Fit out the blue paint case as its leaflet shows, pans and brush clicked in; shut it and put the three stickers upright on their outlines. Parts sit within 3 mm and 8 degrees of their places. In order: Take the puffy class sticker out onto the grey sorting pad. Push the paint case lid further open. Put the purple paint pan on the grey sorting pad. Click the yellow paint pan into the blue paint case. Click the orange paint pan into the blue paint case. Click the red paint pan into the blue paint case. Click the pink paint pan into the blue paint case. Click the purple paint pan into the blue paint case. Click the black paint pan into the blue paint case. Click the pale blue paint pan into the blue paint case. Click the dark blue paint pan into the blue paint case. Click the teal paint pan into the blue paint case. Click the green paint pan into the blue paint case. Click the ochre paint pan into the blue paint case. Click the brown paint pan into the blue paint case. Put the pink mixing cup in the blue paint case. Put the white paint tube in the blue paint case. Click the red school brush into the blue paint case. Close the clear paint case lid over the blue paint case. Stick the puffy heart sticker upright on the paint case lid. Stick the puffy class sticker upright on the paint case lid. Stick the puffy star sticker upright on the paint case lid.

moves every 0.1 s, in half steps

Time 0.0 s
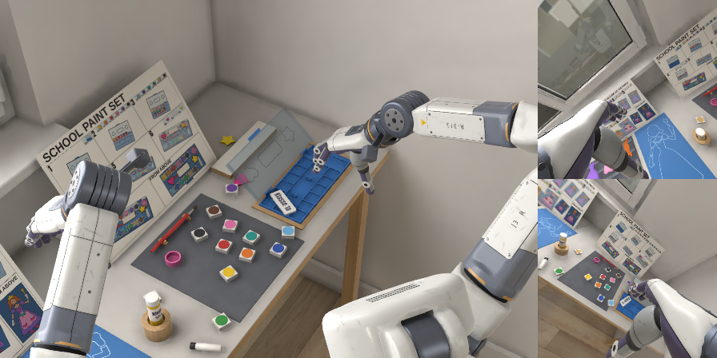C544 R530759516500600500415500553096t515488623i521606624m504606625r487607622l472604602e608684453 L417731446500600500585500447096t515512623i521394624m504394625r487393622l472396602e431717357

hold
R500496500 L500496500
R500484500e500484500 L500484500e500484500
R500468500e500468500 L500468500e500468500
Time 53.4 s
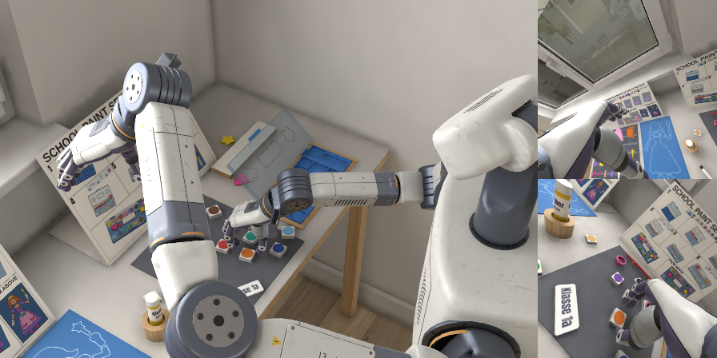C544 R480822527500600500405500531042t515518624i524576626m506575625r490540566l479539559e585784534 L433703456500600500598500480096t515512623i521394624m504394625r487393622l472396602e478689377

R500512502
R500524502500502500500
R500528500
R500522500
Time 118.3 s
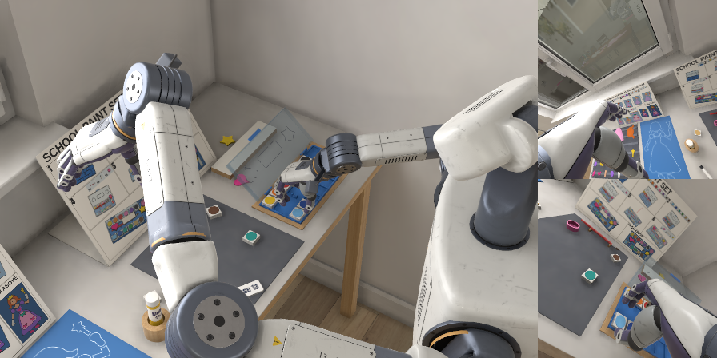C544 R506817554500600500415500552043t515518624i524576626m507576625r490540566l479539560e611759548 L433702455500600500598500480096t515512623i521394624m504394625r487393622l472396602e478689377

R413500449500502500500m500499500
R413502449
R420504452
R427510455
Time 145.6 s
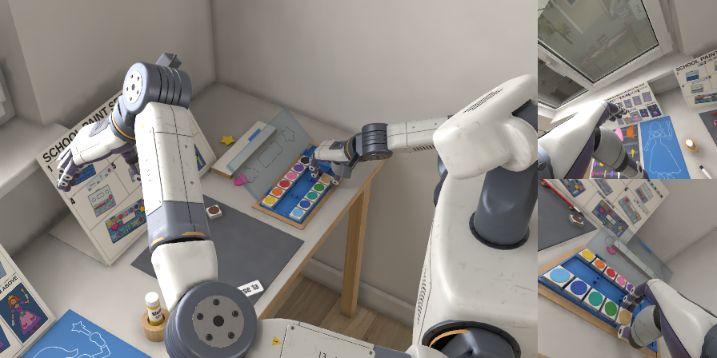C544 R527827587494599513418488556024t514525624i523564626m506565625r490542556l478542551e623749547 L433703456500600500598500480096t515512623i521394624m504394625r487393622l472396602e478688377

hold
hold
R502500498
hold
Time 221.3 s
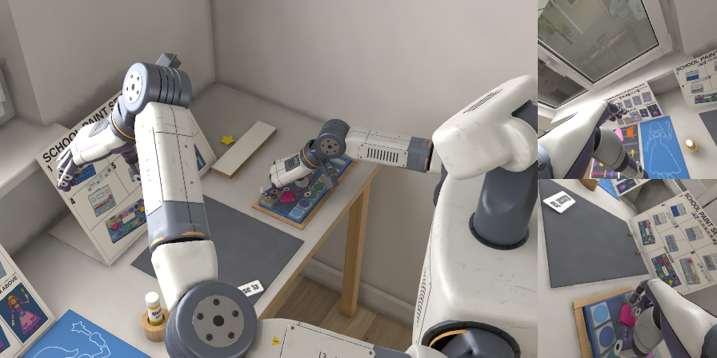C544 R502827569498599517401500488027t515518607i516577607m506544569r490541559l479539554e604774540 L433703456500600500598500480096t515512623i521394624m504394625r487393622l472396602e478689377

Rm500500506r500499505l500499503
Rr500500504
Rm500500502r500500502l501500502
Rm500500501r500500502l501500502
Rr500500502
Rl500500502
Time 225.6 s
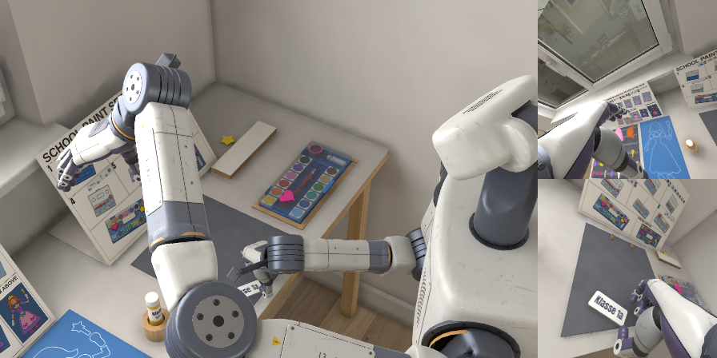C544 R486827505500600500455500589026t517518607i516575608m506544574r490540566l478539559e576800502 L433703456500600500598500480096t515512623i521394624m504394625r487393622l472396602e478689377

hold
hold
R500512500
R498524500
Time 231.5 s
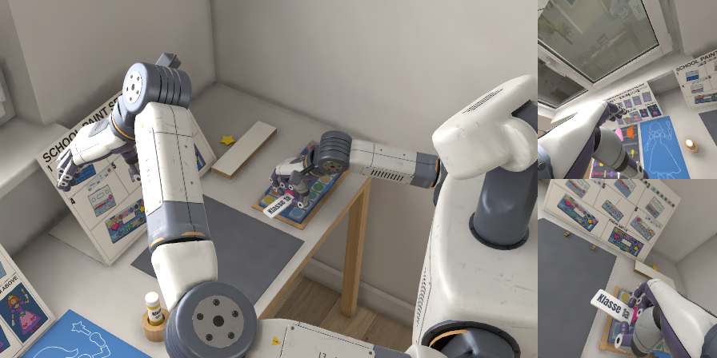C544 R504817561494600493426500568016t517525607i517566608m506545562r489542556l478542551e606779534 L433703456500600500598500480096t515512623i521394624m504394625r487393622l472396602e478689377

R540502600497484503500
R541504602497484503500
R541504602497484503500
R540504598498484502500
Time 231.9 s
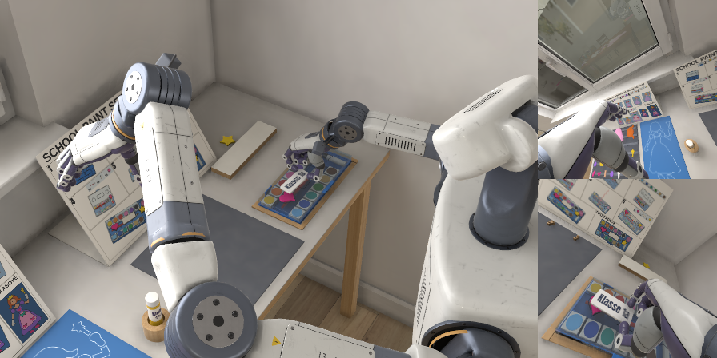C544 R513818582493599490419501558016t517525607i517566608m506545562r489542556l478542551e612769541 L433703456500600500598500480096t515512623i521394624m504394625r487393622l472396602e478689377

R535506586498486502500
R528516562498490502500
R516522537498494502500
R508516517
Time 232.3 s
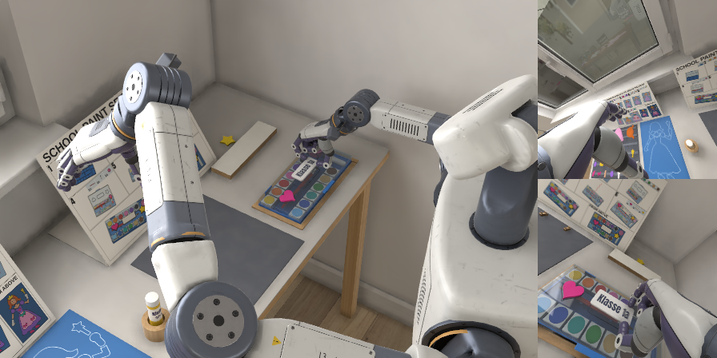C544 R518821594492599488415500552016t517525607i517566608m506545562r489542556l478542551e612764544 L433703456500600500598500480096t515512623i521394624m504394625r487393622l472396602e478689377

hold
Rt499514493r500501500
hold
hold
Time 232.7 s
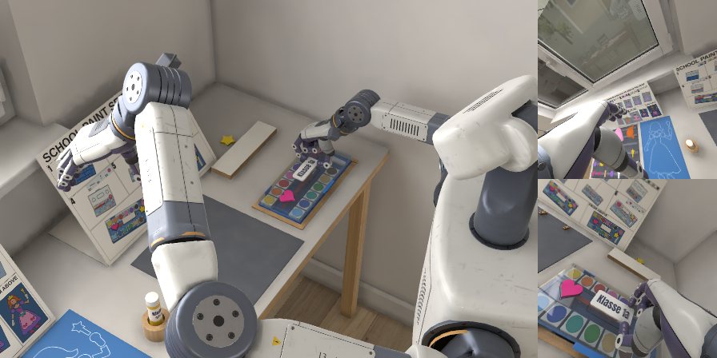C544 R518821594492599488415500552016t517525607i517566608m506545562r490543556l478542551e612765544 L433703456500600500598500480096t515512623i521394624m504394625r487393622l472396602e478689377

hold
R500514500502498498500
R502528498
R502528498502498500500
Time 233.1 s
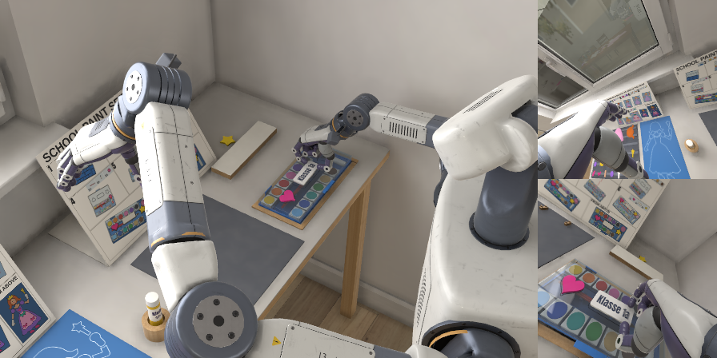C544 R518825594494599489414500552016t517525607i517566608m506545562r490543556l478542551e611765544 L433703456500600500598500480096t515512623i521394624m504394625r487393622l472396602e478689377

R500522500
R500514500
R500506500
hold
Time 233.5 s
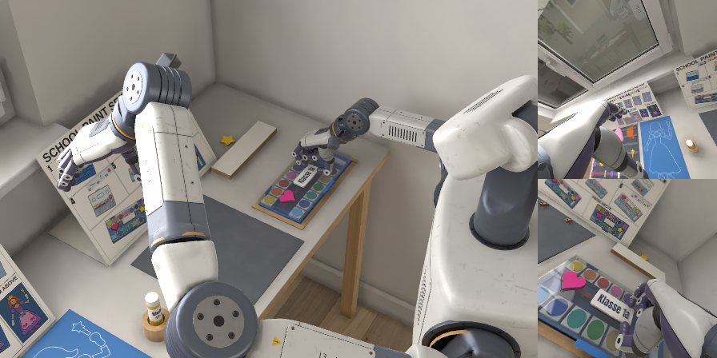C544 R518827594493599489414500551016t516525607i517566608m506545562r490543556l478542551e611767543 L433703456500600500598500480096t515512623i521394624m504394625r487393622l472396602e478689377

hold
Rt500507497i502491496
Rt500501500i500499500
Rt500498500i500502500
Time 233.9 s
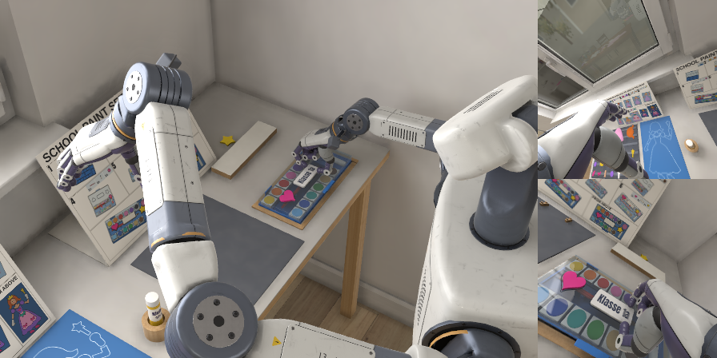C544 R518827594493599489414500551016t517525607i517567608m506545562r490543556l478542551e611766543 L433703456500600500598500480096t515512623i521394624m504394625r487393622l472396602e478689377

Rt499495501i499504500
Rt499491501i499510500m500499503r500499502l500499501
Rt498492500i499508499m500499507r500500504l500499503
Rt499493499m500498507r500498505
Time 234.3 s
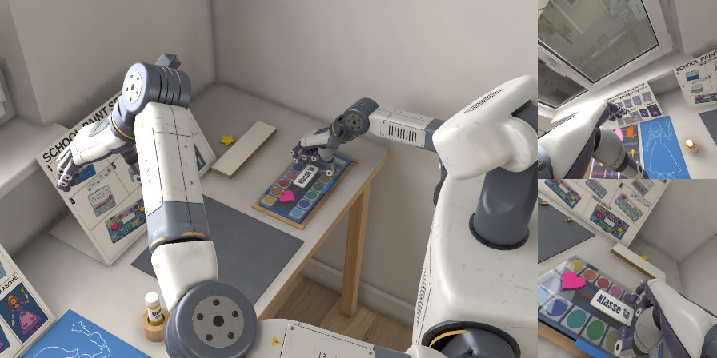C544 R518827594493599489414500551027t515517607i516576608m506543567r490542559l478541553e611766544 L433703456500600500598500480096t515512623i521394624m504394625r487393622l472396602e478689377

Rt499496499i500501500m500500506r500499503l501499505
Rt500497499m500500505r500497504
Rt500499499i500499500r500498504l500500503
Rt501499499m500500502l500500502
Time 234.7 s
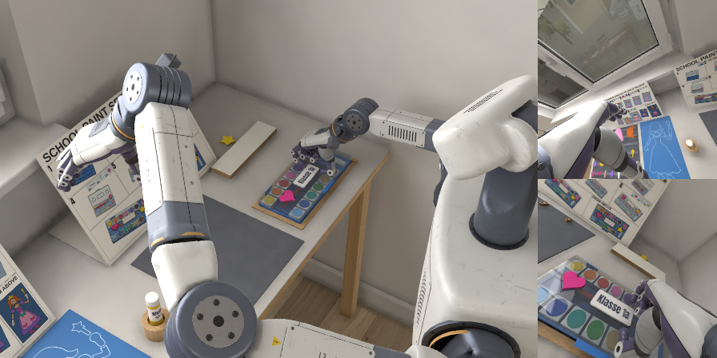C544 R518827594493599489414500551029t515516607i516576608m506543573r490539564l478540558e611766544 L433703456500600500598500480096t515512623i521394624m504394625r487393622l472396602e478689377

Rr500500502
Rt501499499m500500501r500501501
R498498500505500493500r500501501l501500501
R496492499512498479500t501499499
R508484488510498469500t500501499
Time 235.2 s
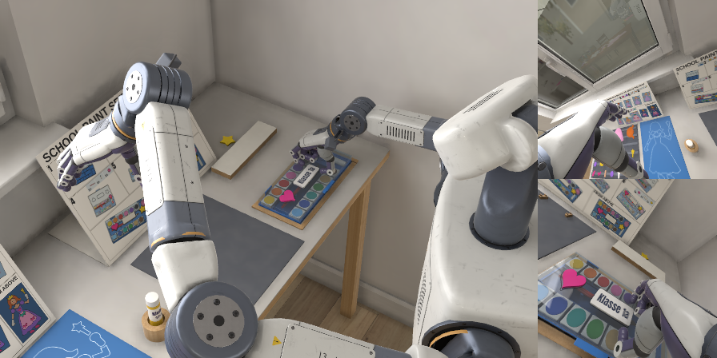C544 R518827594501600493414504551028t516516607i516575608m506543574r490540566l479540559e610765545 L433703456500600500598500480096t515512623i521394624m504394625r487393622l472396602e478689377

R531478475497498468500t500502500l500499501
R539486473491500475500
R524500487493500487500t500501500
R505508497
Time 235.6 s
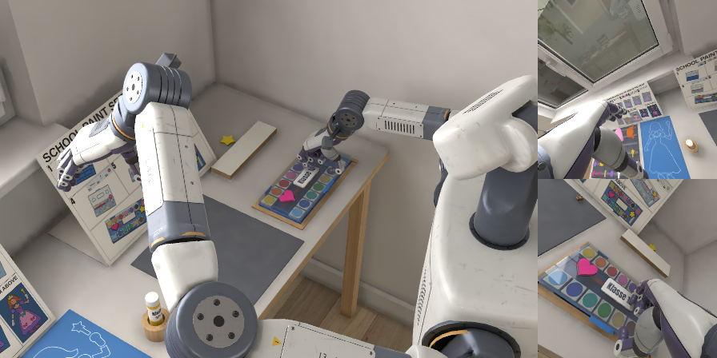C544 R525824589518598490416520550026t516518607i516575608m506543574r490540566l478539560e611759548 L433702456500600500598500480096t515512623i521394624m504394625r487393622l472396602e478689377

R498510500498500500500
R498508500
hold
R501500496i500502501
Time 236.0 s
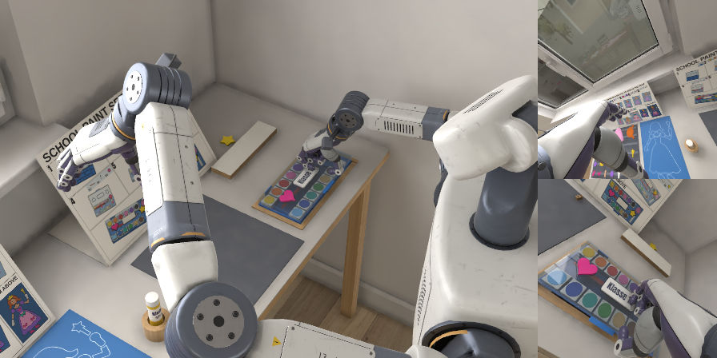C544 R525825590517598490416520550025t516518607i517574607m506543574r490540566l478539560e610760548 L433702455500600500598500480096t515512623i521394624m504394625r487393622l472396602e478689377

R499492494
R490492484i500502501
R481496469i500501500
R481504469i500499500
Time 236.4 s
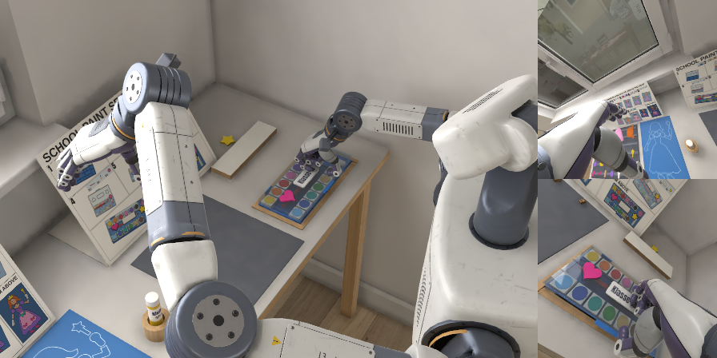C544 R523824586518598490416520550026t516518607i516576608m506543574r490540566l478539560e610760548 L433703456500600500598500480096t515512623i521394624m504394625r487393622l472396602e478689377

R490510484i500499500e494500501
R497512497
hold
R502500498
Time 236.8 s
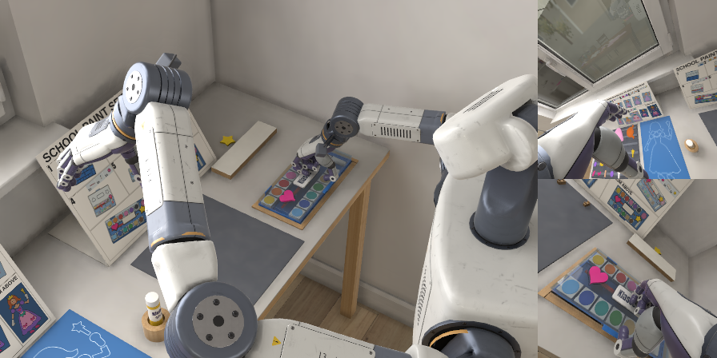C544 R521825584517598490416520550025t516518606i516574607m506543574r490540566l478539560e610760548 L433702456500600500598500480096t515512623i521394624m504394625r487393622l472396602e478688377

R499494494
R493492485i500501501
R483494471
R481504469
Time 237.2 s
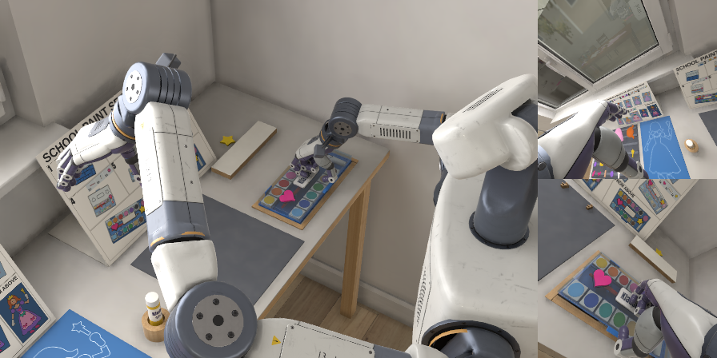C544 R520824580518598489416521550026t516518607i516576608m506543574r490540566l478539560e610760548 L433703456500600500598500480096t515512623i521394624m504394625r487393622l472396602e478688377

R488512482i500500499
R497512495
R502508500
hold
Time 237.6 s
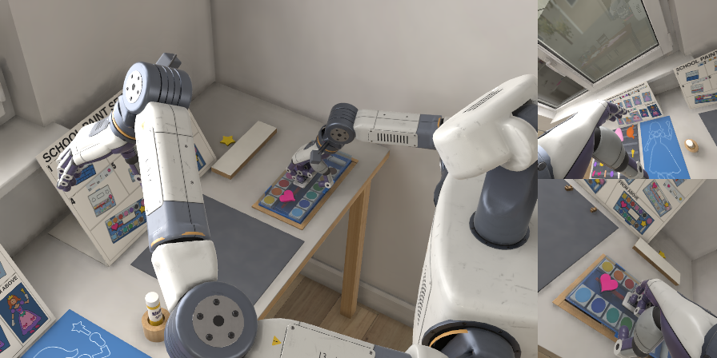C544 R518825578517598490416520550026t516518607i516575606m506543574r490540566l478539560e609762548 L433702456500600500598500480096t515512623i521394624m504394625r487393622l472396602e478688377

R502506500i500501501
Ri500501502
R502492500
R502466500
R500434502
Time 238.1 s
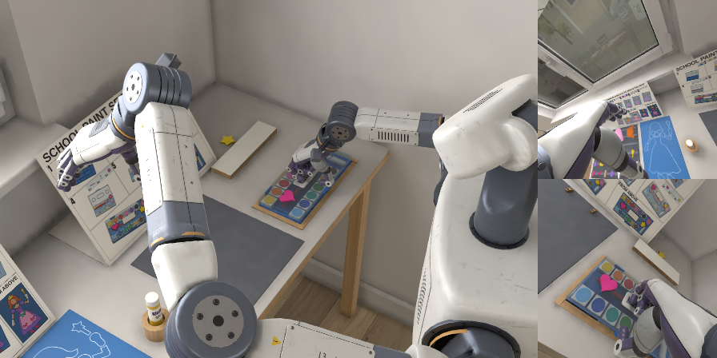C544 R518822578517598490416520550026t516518607i516576608m506543574r490540566l478539560e609760548 L433703456500600500598500480096t515512623i521394624m504394625r487393622l472396602e478689377

R500412500i500499499
R500402498
R500398500
R500400500
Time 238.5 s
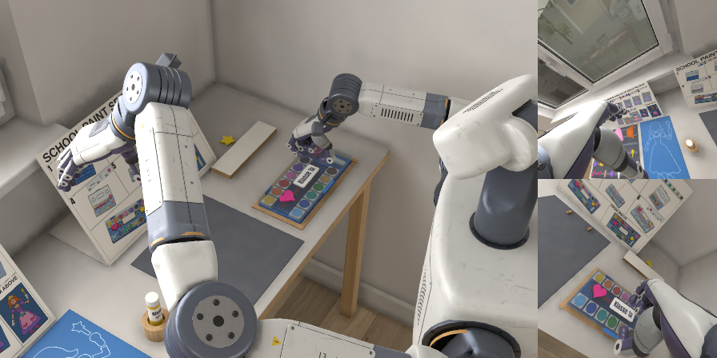C544 R518802578517598490416520550026t516518607i516575607m506543574r490540566l478539560e611754551 L433703456500600500598500480096t515512623i521394624m504394625r487393622l472396602e478688377

R500406500
R500418500
R500434500
R500460500
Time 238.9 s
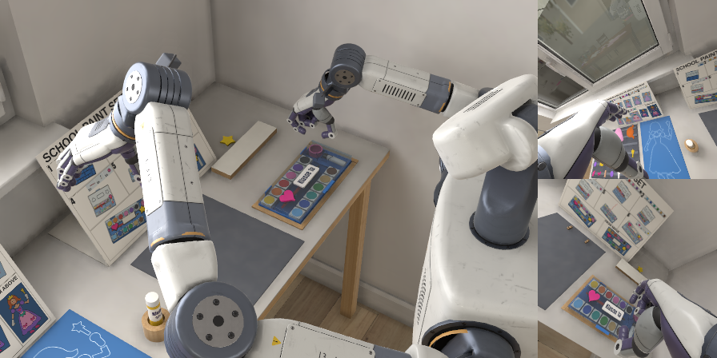C544 R518785578517598490416520550026t516518607i516575607m506543574r490540566l478539560e609750554 L433703456500600500598500480096t515512623i521394624m504394625r487393622l472396602e478688377

R498482500
hold
hold
hold
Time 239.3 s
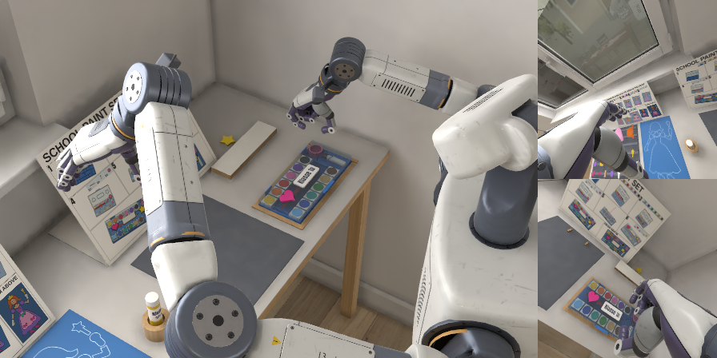C544 R518782578518598489416521550026t516518607i516575607m506543574r490540566l478539560e609749554 L433703456500600500598500480096t515512623i521394624m504394625r487393622l472396602e478688377

B499499503
B498494513
B496487526
R500502502 B492481539
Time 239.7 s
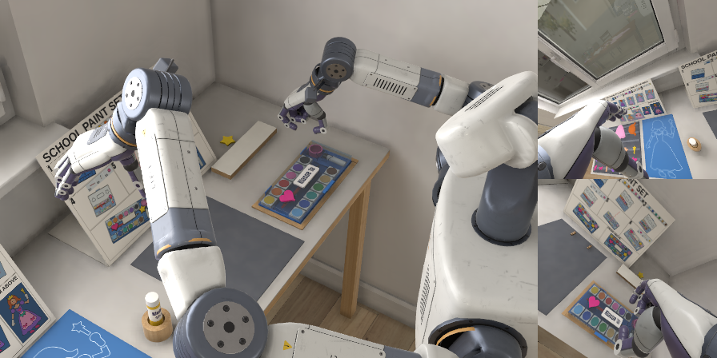C544 R512782577518598491413521545026t516518607i516575607m506543574r490540566l478539560e605749557 L433703450500600500599500485096t515512623i521394624m504394625r487393622l472396602e481688375

B489476551
B487472561
B485469568
B482468572
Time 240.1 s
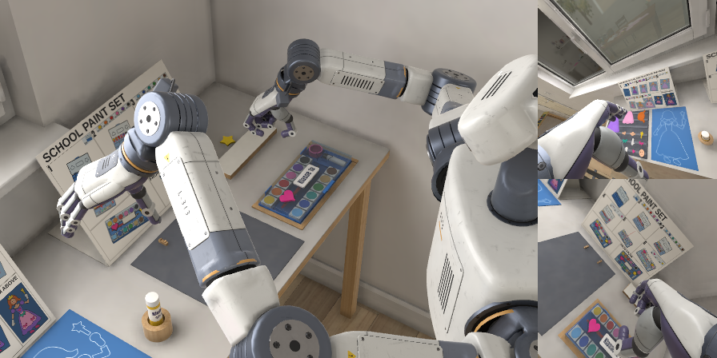C544 R492782572520598494406521528026t516518607i516575607m506543574r490540566l478539560e588749569 L439703433500600500600500504096t515512623i521394624m504394625r487393622l472396602e498688368

B479468575
B478469574
B477472570
B478476564
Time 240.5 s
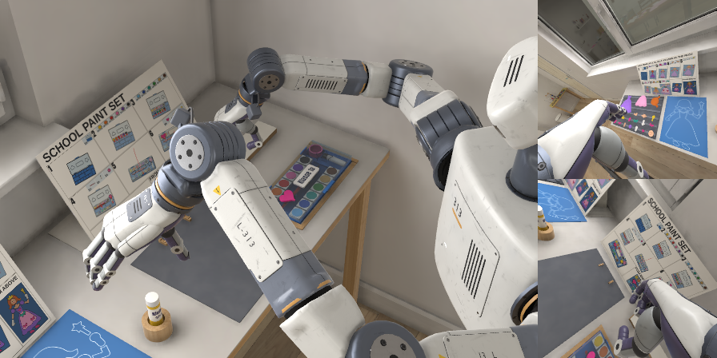C544 R474782560521598499402521507026t516518607i516575607m506543574r490540566l478539560e567749579 L452703413500600500597500526096t515512623i521394624m504394625r487393622l472396602e524689363

R500500500 B481481555
B484486544
B488490532
B493494518
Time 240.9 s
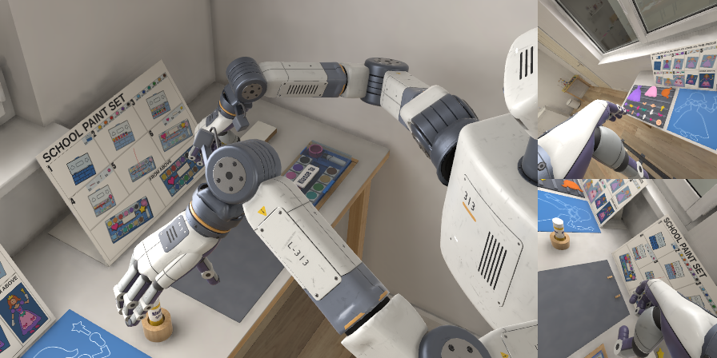C544 R466782551521598501402521495026t516518607i516575607m506543574r490540566l478539560e555749581 L463702402500600500593500538096t515512623i521394624m504394625r487393622l472396602e542689361

hold
hold
hold
hold
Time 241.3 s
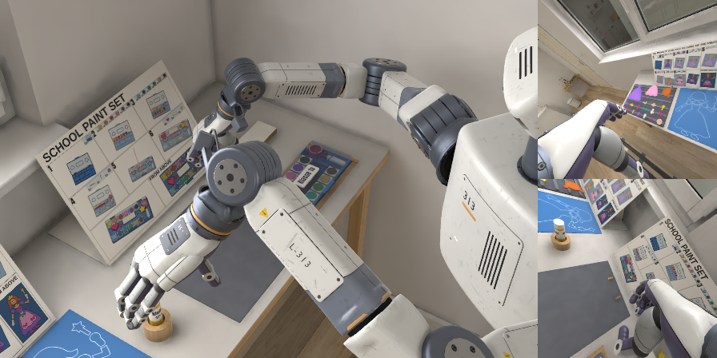C544 R465782551521598501402521495026t516518607i516575607m506543574r490540566l478539560e554749581 L463703401500600500593500538096t515512623i521394624m504394625r487393622l472396602e543688361

hold
hold
hold
hold
hold
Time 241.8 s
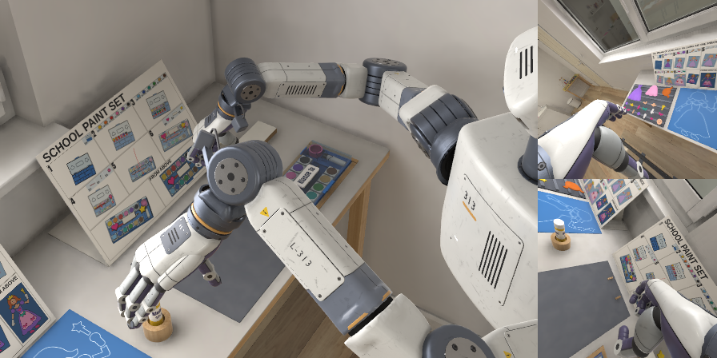C544 R466782551521598501402521495026t516518607i516575607m506543574r490540566l478539560e554749581 L463703402500600500593500538096t515512623i521394624m504394625r487393622l472396602e543688361

R499482506500508500500t500501500i500499500
R499468516498518502500t501507499i501494499m500500498r500500498l501501498
R499480531497526505500t500503499i500497499m500501500r501500500l501500499
R500508545497532503500t500508498i501492498m500500498r500500498l500500498
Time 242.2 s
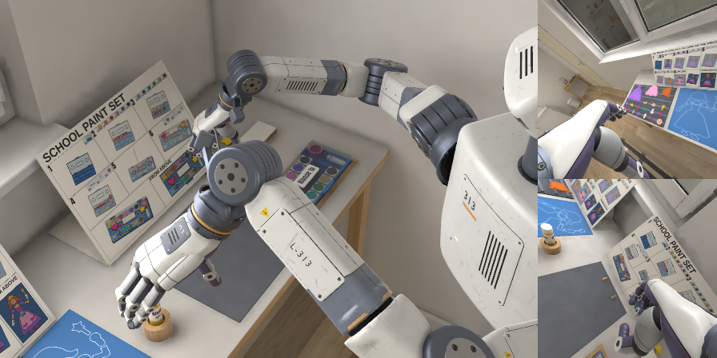C544 R465778554519598498402519506019t517523606i517571607m506543573r490540565l479539559e555750581 L463703402500600500593500538096t515512623i521394624m504394625r487393622l472396602e544688361

R499526553498536502500t500499500i500499500m500500501r500500501l500500501
R498532556499538504500t501503499i501495499m500500498r500500499l500500499
R497534554499538506500t500497501i499504501m500500501r500500501l500500501
R499534553499536506500i499504501r500500501
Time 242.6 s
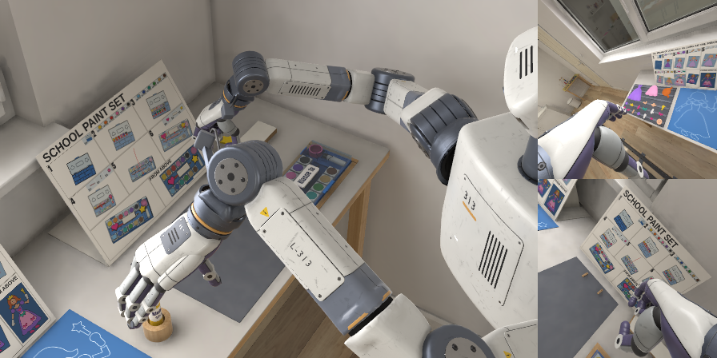C544 R465784565514599491407516532016t517525605i517568606m506544572r490540565l479539558e559755579 L463703402500600500593500538096t515512623i521394624m504394625r487393622l472396602e544688361

R499534553499536504500m500500502
R500534555499538504500e513514495
R497534554499538506500e511512495
R500536555501538506500
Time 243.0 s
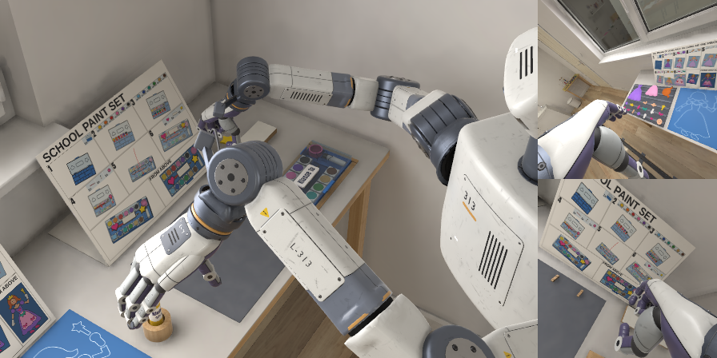C544 R464792577508599487418514556020t517522606i517572607m506543574r490540566l478539559e562759578 L463703402500600500593500538096t515512623i521394624m504394625r487393622l472396602e544689361

R499534553501536506500
R499534553501536506500
R499534551501536506500
R499534551501536504500
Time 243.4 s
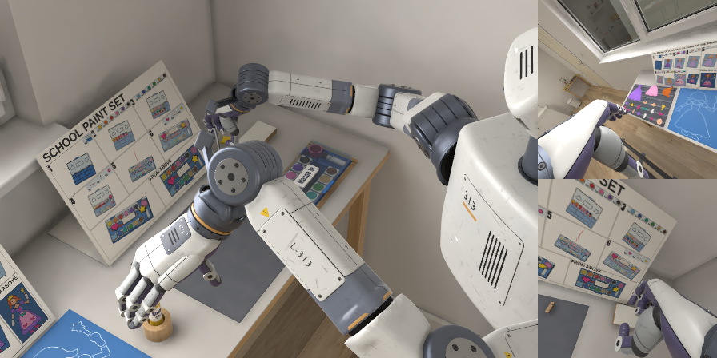C544 R464799588500599486436511576020t517522606i517572607m506543574r490540566l478539559e563763576 L463703402500600500593500538096t515512623i521394624m504394625r487393622l472396602e543689361

R497534554503538503500
R499534553503538505500
R499534553503536505500
R499534553503536505500
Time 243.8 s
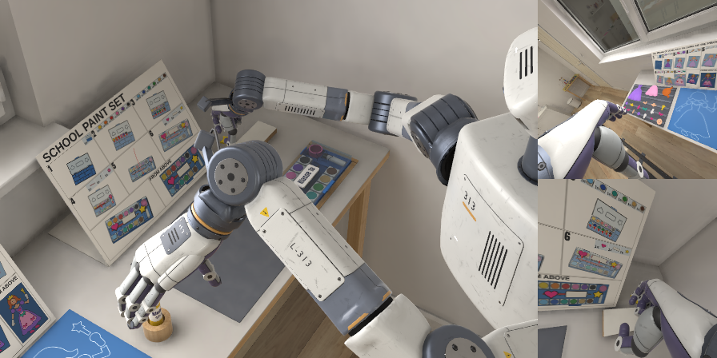C544 R464806600493599488459508591020t517522606i517572607m506544574r490540566l478539559e560766573 L463703402500600500593500538096t515512623i521394624m504394625r487393622l472396602e544689361

R497534552503538505500e480506492
R497534552505538505500
R497534554505538503500
R499534551505536503500
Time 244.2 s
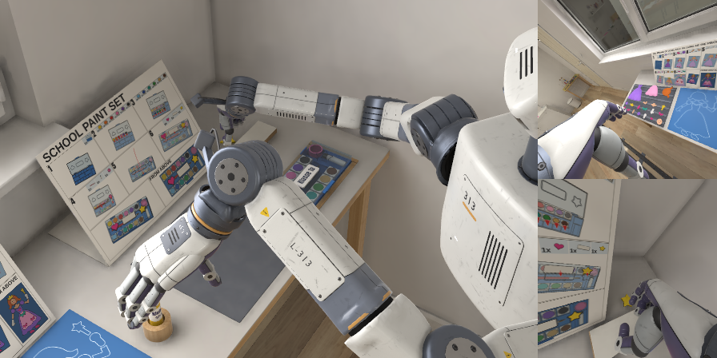C544 R463814611487599493485505599020t517522606i517572607m506544574r490540566l478539559e555767571 L463703402500600500593500538096t515512623i521394624m504394625r487393622l472396602e543689361

R499534551505538503500
R499534551505536503500
R498534549505534503500
R498536546505532503500
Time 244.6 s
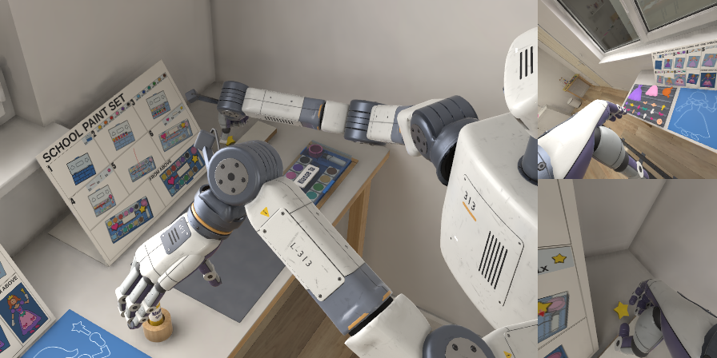C544 R463821623484599500512502599020t517522606i517572607m506544574r490540566l478539559e546768568 L463703402500600500593500538096t515512623i521394624m504394625r487393622l472396602e543689361

R497538535505526503500
R499536523504516501500
R500522510502508500500
hold
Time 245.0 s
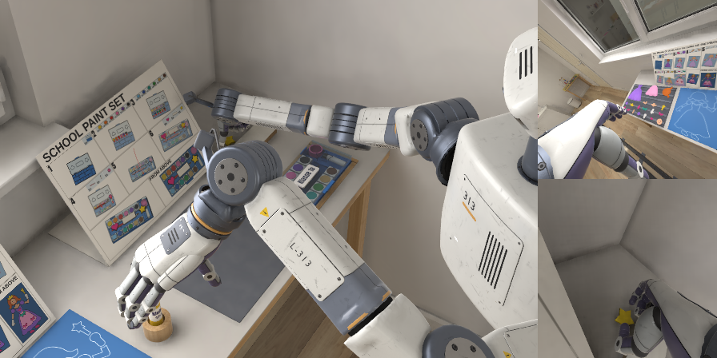C544 R462828628483599504525500597020t516522606i517572607m506544574r490540566l478539559e538768565 L463703402500600500593500538096t515512623i521394624m504394625r487393622l472396602e543689361

hold
hold
R500512500
R498526500500502500500
